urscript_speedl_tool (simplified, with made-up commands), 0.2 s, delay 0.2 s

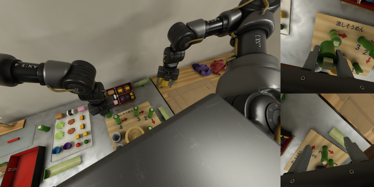R 154 459 391, 0 100 0, 97 0 -24, 72. L -182 496 209, 0 100 0, 90 0 44, 35. Base. Camera 711, 0 82 57, 100 0 0

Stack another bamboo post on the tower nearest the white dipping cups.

right: speedl(in_tool([0.000, 0.000, 0.000, 0.00, 0.00, 0.00]), a=5)
right: rq_move(88)
left: speedl(in_tool([0.003, 0.069, 0.062, 0.00, 0.00, 0.00]), a=5)
left: rq_move(199)
set_base([0.000, 0.000, 0.00])
